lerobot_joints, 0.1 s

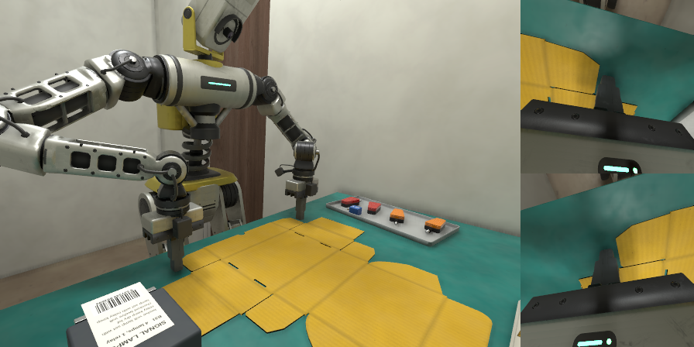R joints 34 63 -73 130 50 -80 66, 266 -221 814, 0 2 -100, -1 100 2, 0. L joints 5 49 -40 131 40 -96 55, 259 209 814, 0 -1 -100, -1 100 -1, 0. Torso joints 453. Base. Camera 752 -455 1129, -70 68 -22, 69 72 3
{"right_j1.pos": 34.4, "right_j2.pos": 62.7, "right_j3.pos": -73.1, "right_j4.pos": 130.1, "right_j5.pos": 50.1, "right_j6.pos": -79.5, "right_j7.pos": 66.3, "right_grip.pos": 0, "left_j1.pos": 5.1, "left_j2.pos": 49.4, "left_j3.pos": -40.0, "left_j4.pos": 131.0, "left_j5.pos": 40.4, "left_j6.pos": -95.8, "left_j7.pos": 55.3, "left_grip.pos": 0, "t1.pos": 453.3, "forward.pos": 0.0, "left.pos": 0.0, "turn_left.pos": 0.0}

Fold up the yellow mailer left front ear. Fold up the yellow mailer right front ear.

{"right_j1.pos": 34.5, "right_j2.pos": 60.4, "right_j3.pos": -73.3, "right_j4.pos": 129.9, "right_j5.pos": 49.2, "right_j6.pos": -81.0, "right_j7.pos": 67.7, "right_grip.pos": 0, "left_j1.pos": 6.2, "left_j2.pos": 47.1, "left_j3.pos": -41.4, "left_j4.pos": 130.6, "left_j5.pos": 39.0, "left_j6.pos": -97.2, "left_j7.pos": 56.2, "left_grip.pos": 0, "t1.pos": 453.3, "forward.pos": -0.1, "left.pos": 0.0, "turn_left.pos": 0.0}
